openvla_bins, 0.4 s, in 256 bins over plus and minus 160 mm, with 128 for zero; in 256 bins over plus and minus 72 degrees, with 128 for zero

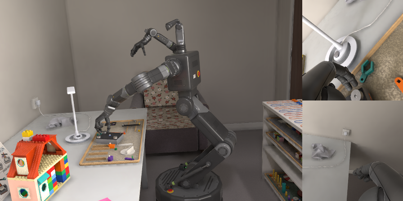R -107 -384 2457, -6 99 -16, -95 0 30, 96, tips 15 -12 123, 21 106 124, 4 106 125, -13 107 122, -28 104 102. L -306 199 1927, 13 97 18, 96 -8 -27, 35, tips 15 -22 124, 23 -72 125, 6 -72 125, -10 -41 65, -21 -39 59. Base. Camera 696, -7 -97 -24

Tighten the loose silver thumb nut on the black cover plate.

128 128 128 128 128 128 255 128 128 128 128 128 128 128 128 128 128 128 128 128 128 128 128 128 128 118 68 111 93 128 128 128 128 128 128 128 128 128 128 129 128 128 128 128 128 128 128
